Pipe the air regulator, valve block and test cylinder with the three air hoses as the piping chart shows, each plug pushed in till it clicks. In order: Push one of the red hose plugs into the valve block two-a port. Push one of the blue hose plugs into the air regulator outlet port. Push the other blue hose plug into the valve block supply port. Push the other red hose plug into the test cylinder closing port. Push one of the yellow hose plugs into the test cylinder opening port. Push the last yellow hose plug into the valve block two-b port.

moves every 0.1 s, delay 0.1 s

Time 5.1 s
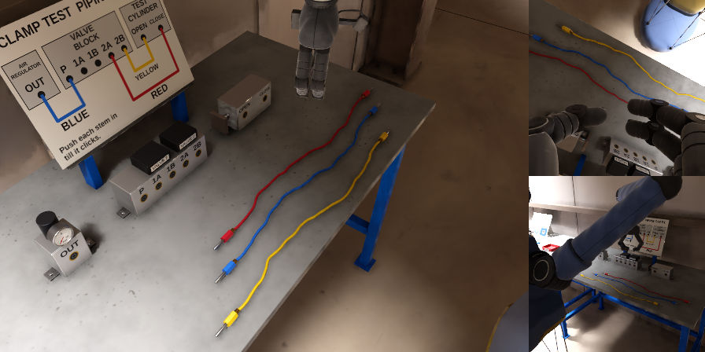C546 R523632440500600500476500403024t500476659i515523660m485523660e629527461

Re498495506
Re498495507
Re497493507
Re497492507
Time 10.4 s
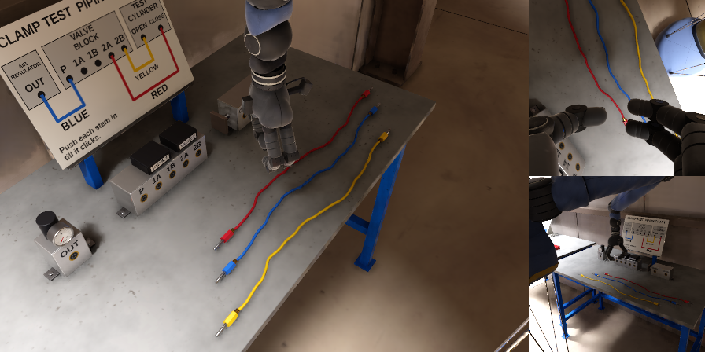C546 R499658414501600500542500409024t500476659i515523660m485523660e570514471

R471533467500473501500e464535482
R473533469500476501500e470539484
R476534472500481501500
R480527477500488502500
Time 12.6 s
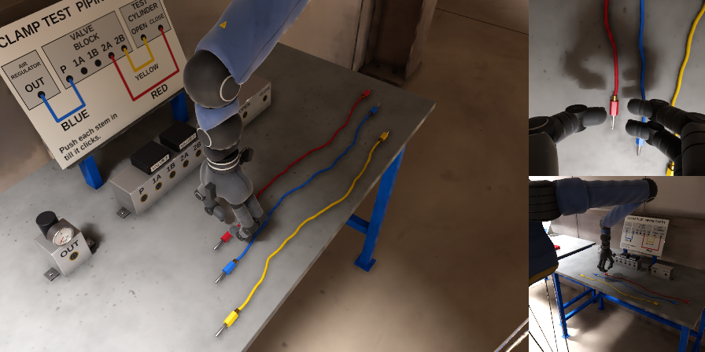C546 R480690397500600500580500440024t500476659i515523660m485523660e545539456

R500522501
R500516498
R500511498e501515500
R501505498e502511501
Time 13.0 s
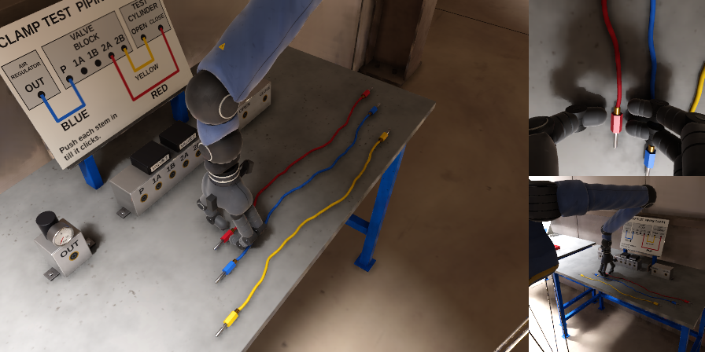C546 R479699398500600500579499439024t500476659i515523660m485523660e544546455

Re503507502
R501500499
hold
hold
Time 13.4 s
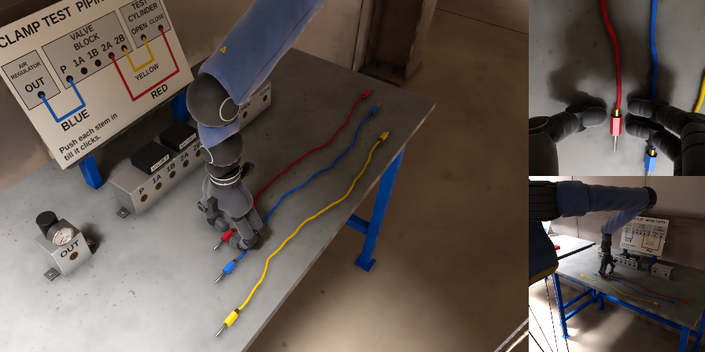C546 R479699398500600500579500439024t500476658i515523660m485523660e545549456

R501501499
R500503499
hold
Ri500500501
Rm500500501
hold
R501502499t500503501i500497501m500497501
R501499499t500504501i500496501m500496501
R500496498i500496501m500496501
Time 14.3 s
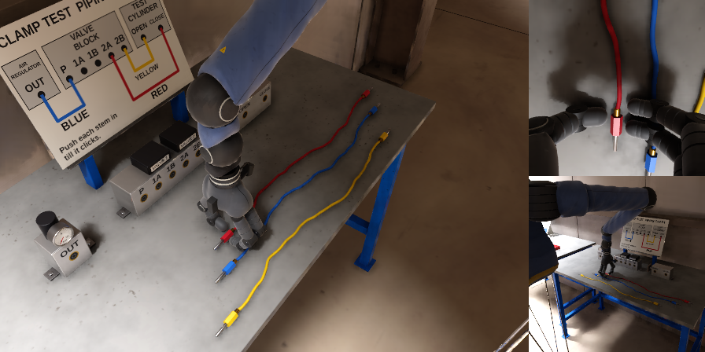C546 R479700398500600500579500439023t500477658i515522660m485522660e545549456

R500496498t500504500i500495500m500495500
Rt500503500i500495500m500495500
Rt500503500i500495500m500495500
Rt500503500i500495500m500495500
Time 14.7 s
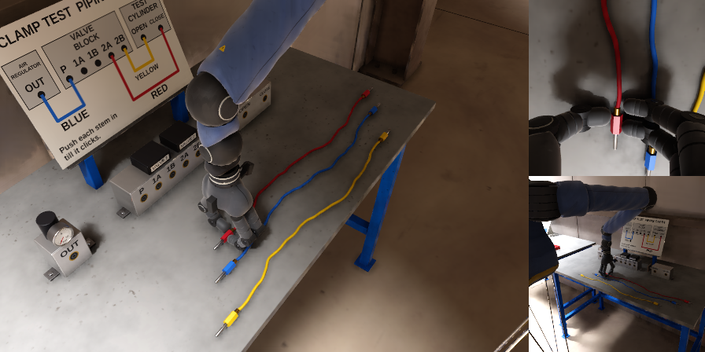C546 R479699398500600500579500439012t500482659i515516660m485516660e545549456

Rt500499500i500495500m500499500
Ri500495499
Ri500494499
Ri500494499
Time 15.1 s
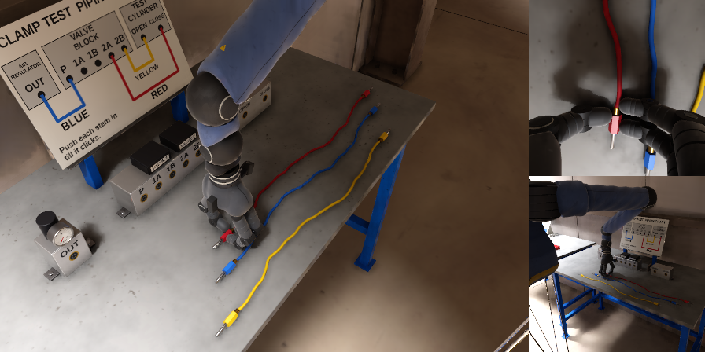C546 R479699398500600500579500439009t500481659i515511661m485514661e545549456

Ri500495500
Ri500494499
Rt500505498i500497498m500496498
R500499499
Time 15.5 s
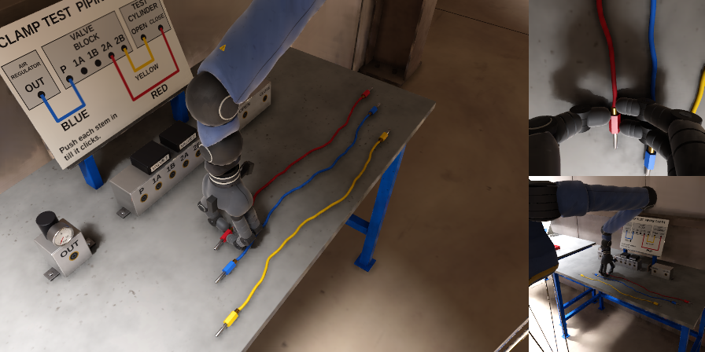C546 R479699398500600500579500439008t500480659i515507661m485514661e545549456

Rt500506498
R500497499
R500493499
R500483499500502500500
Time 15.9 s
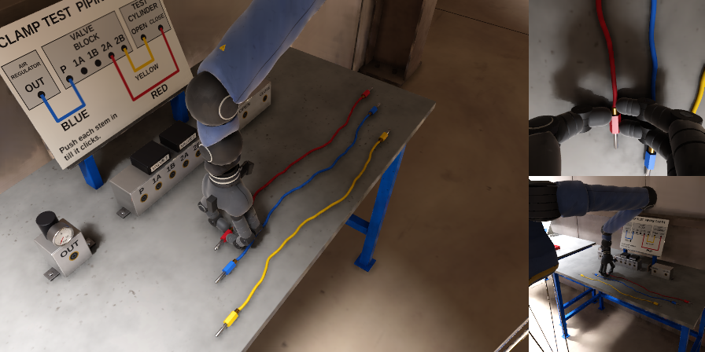C546 R479698398500600500579500439006t500482659i515508661m485513660e545548456

R500473501500505500500
R499472505501514500500e508486507
R499477508501522500500e508493507
R498483511500526499500e510499508
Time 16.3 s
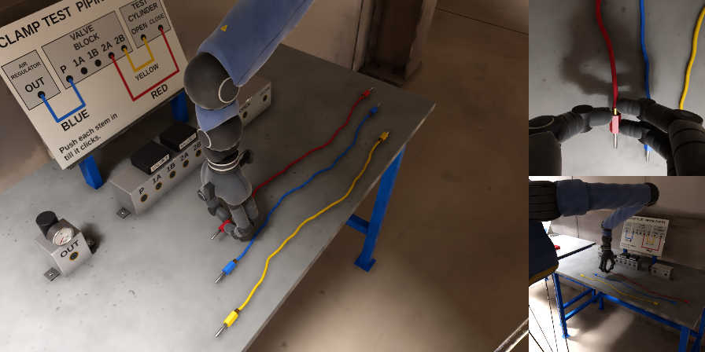C546 R479690399500600500573500432005t500483659i515508661m485513660e547543458

R498486514500527499500e512501509
R498489515500527499500t500505497i500495497m500496498e511502508
R498492516500526500500e510506508
R497495517501526500500e510506507
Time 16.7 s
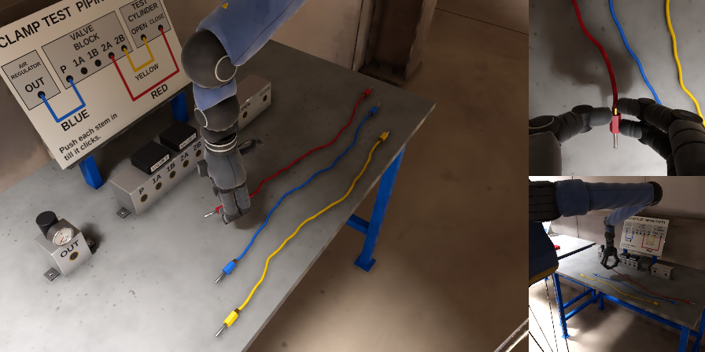C546 R478684405500600500541500409005t500483659i515508661m485513660e552543462

R497497517501526500500t500506497i500494497m500494498e509508506
R497497518500526500500e510509507
R499501517500526500500e509511506
R497501517501527500500t500508496i500493496m500493497e508512505
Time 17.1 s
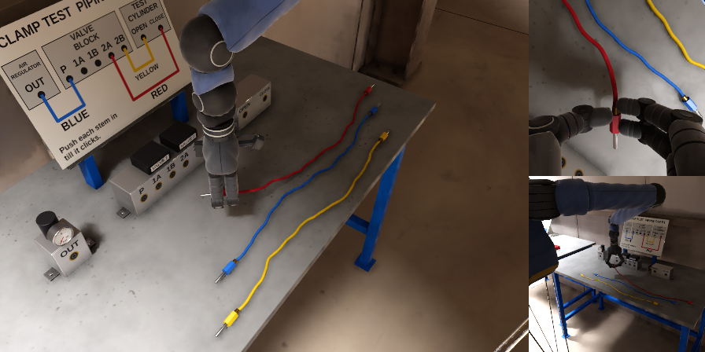C546 R477683413500600500504500400004t500483659i515508661m485513660e557545465

R495499518501527500500e507509504
R495504516500526500500t500509495i500492495m500493496e506514503
R492503517500525500500e505511502
R488509517501523500500e497514497
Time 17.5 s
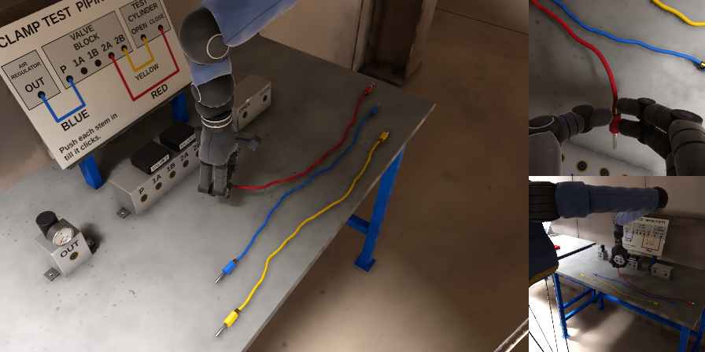C546 R475684421500600500465500406004t500483659i515508661m485512660e560549467

R483512518501519500500t500510495i500490495m500492496e493515494
R481512516501511500500e491513492
R484509512t500511494i500490494m500491495e492509493
R491505506e496506496
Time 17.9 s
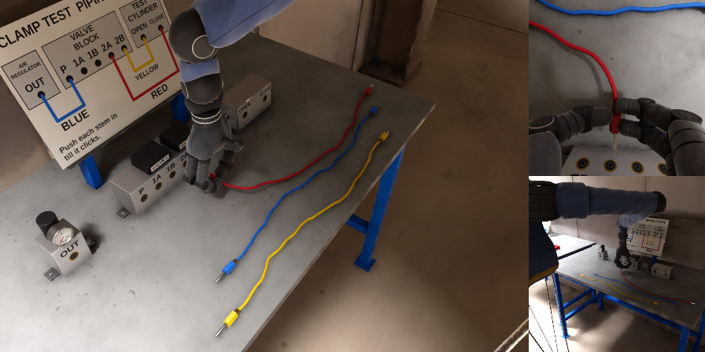C546 R469689429501600500441500419004t500483659i515508661m485512660e558554465

Rt500513493i500489493m500490494e498503498
R500498499500500501500
R501498498
Rt500514492i500487492m500488494
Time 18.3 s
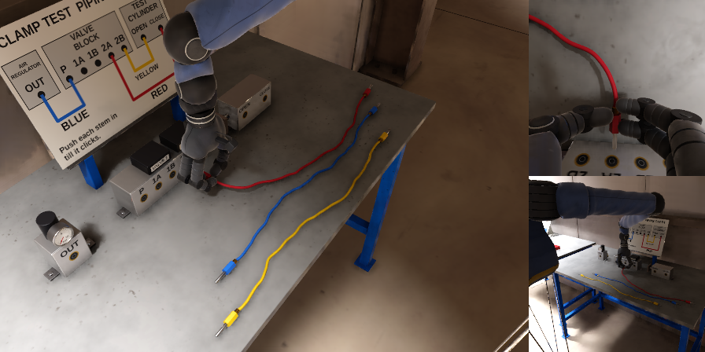C546 R466690431500600500441500419004t500484659i515508661m485512660e557555464

hold
R499499499
R497499502t500515491i500486491m500487493
R494498505
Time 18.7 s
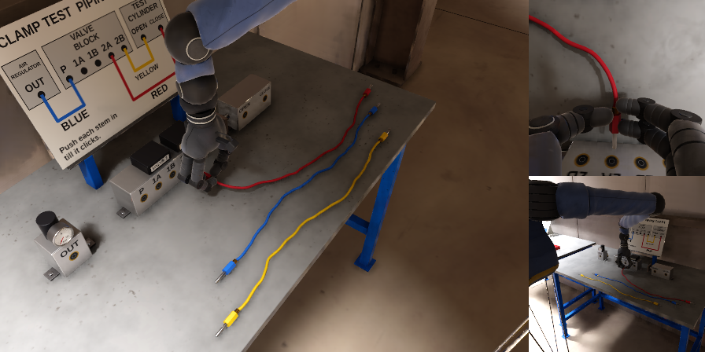C546 R466690431500600500441500419004t500484659i515508661m485512661e557555464

R493498506t500516490i500485491
R493498505
R493498505t500517490m500486492
R493498504t500518489i500484490m500485492
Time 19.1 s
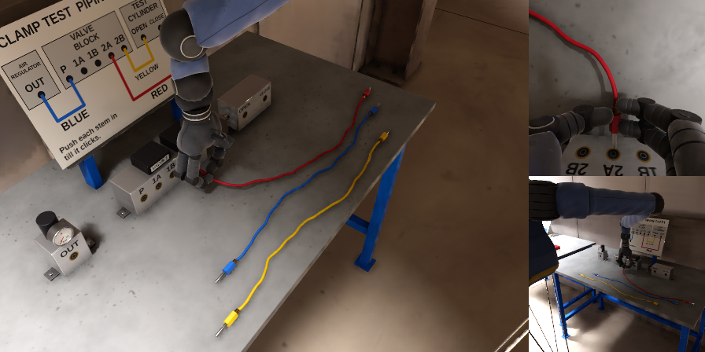C546 R463690434500600500441500419003t500484659i515508662m485512661e556555463

R493498504
R493498503
R493498503t500519488i500482489m500484491
R493498504501500500500
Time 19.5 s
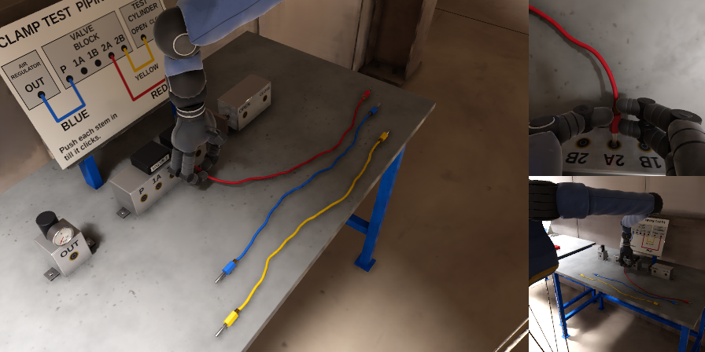C546 R460690436500600500441500419003t500484659i515508662m485512661e554556462

R492498504
R491498505t500520487i500482488m500483490
R491498505
R490497507
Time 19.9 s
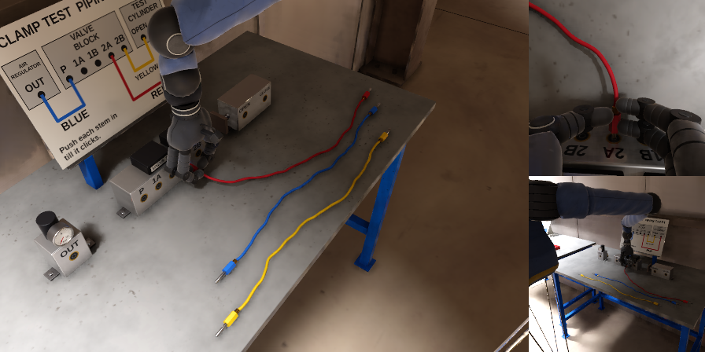C546 R458690437501600500441500419003t500484659i515508662m485511661e552556460

R489498508
R489498507
R492498505
hold
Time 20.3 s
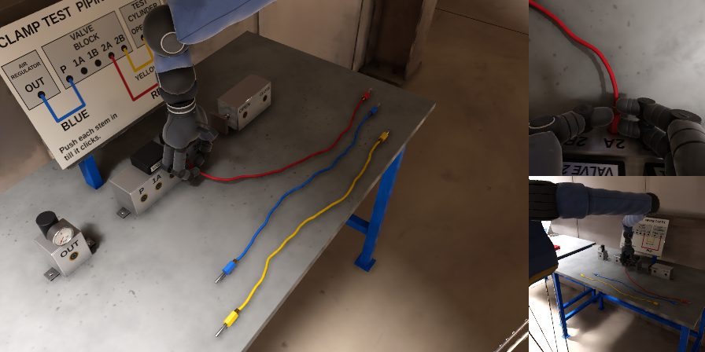C546 R455690439501600500441500419003t500484659i515508662m485511661e550556459

hold
R496498502t500518488i500483489m500485490e497499498
R497499501t500509493i500495493m500494494e497498498
R498499500t500498498i500509498m500506498
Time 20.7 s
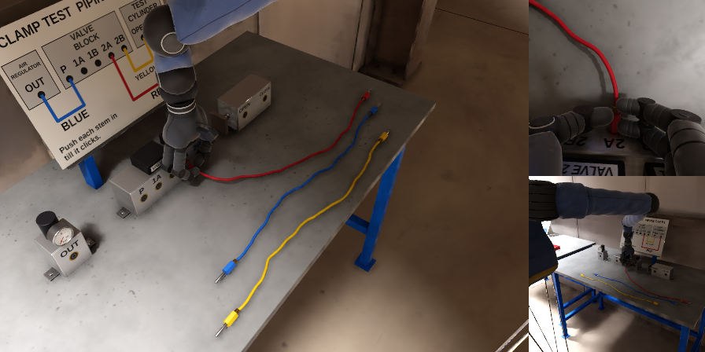C546 R455690439500600500441500419003t500484659i515508662m485511661e550556459

R499498499t500492500i500512498m500511499
R500498498t500491501i500515500m500512500
R501495496i500509500m500511501
R504483494t500498500i500504500m500508501
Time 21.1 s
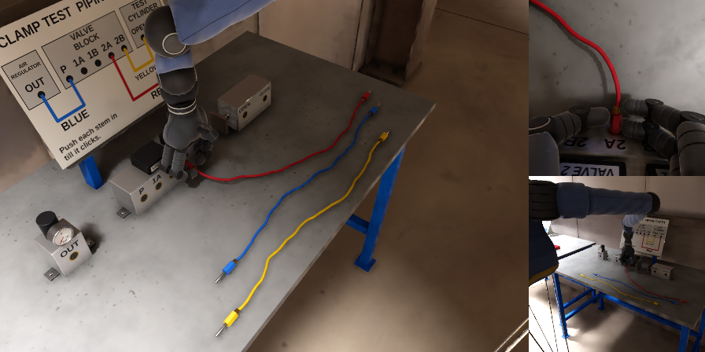C546 R455691439500600500441500419018t500478659i515519660m485519659e550555460

R509471490500500500500
R521467478500495500500m500499500
R530471467500489500500m500497500e512480511
R530480465500481499500e509483507
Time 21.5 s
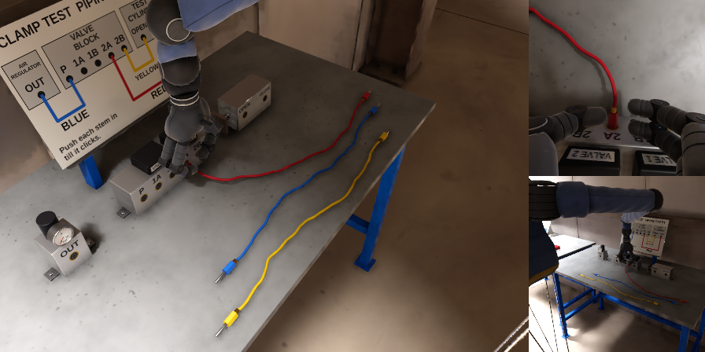C546 R460681435499600501443500417026t500476658i515523660m485526660e555550463

R526487468499475499500m500498500e504488504
R522493469499471499500
R520494470500471499500
R518495468500471499500
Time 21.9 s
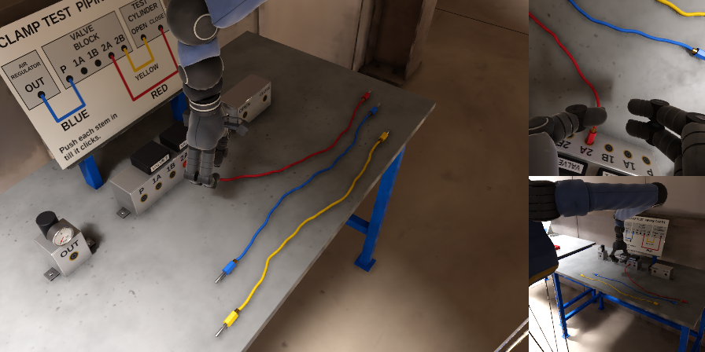C546 R471675421499600500474500403024t500476658i515523660m485523660e558543466

R514495466499471499500
R508496464499471499500e486491491
R503498463500471499500
R499500463500471499500
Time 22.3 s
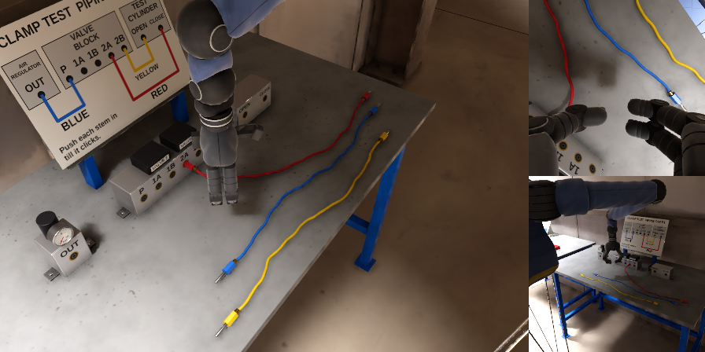C546 R477674408500600500516500401024t500476658i515523660m485523660e555539464

R496503463500471500500
R497507465500471500500
R500511466500472500500e479501483
R505516466500473500500
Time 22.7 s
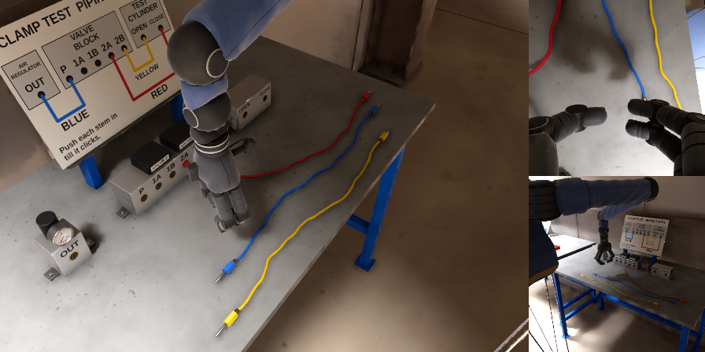C546 R476676393500600501556500417024t500476658i515523660m485523660e545538456

R509519466499476500500
R511520471499485500500
R509515478500494500500
R505508488
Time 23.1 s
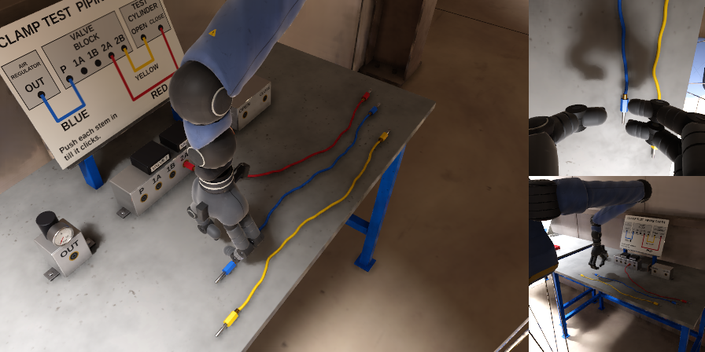C546 R479684379500600500580500440024t500476658i515523660m485523660e538541449

hold
hold
hold
R503509501
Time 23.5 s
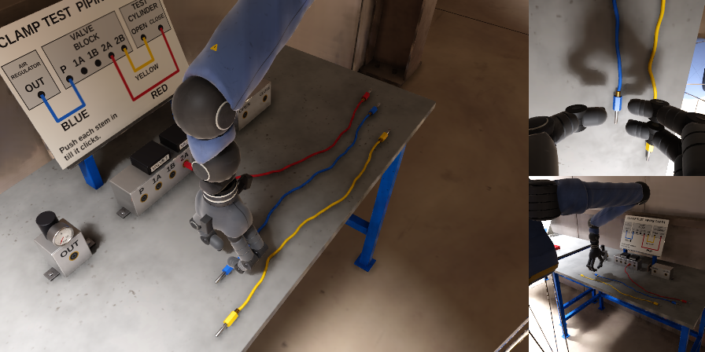C546 R480686377500600500581500441024t500476658i515523660m485523660e536543448

R505519503499501501500
R505526503e503518502
R503526502500502500500
R501521499500501500500
